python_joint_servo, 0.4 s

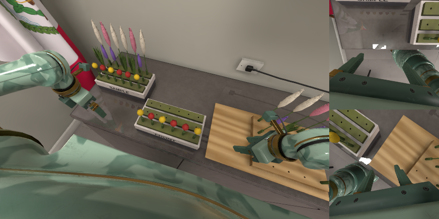R joints 71 69 -98 139 69 -70 50, 325 -211 169, 24 25 -94, 73 -68 1, 57. L joints -35 76 24 139 100 -101 59, 276 373 203, 7 -2 -100, -24 -97 0, 110. Torso joints 385. Base. Camera 113 21 640, 48 16 -86, 31 -95 0
right.servo_j([1.244, 1.210, -1.718, 2.435, 1.207, -1.221, 0.880])
right.gripper.move(0.057)
left.servo_j([-0.618, 1.330, 0.422, 2.422, 1.739, -1.757, 1.030])
left.gripper.move(0.110)
torso.move(0.385)
base.move(0.000, 0.000, 0.000)

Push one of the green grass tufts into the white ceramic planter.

right.servo_j([1.229, 1.430, -1.672, 2.343, 1.245, -1.092, 0.841])
left.servo_j([-0.618, 1.332, 0.421, 2.422, 1.738, -1.756, 1.031])
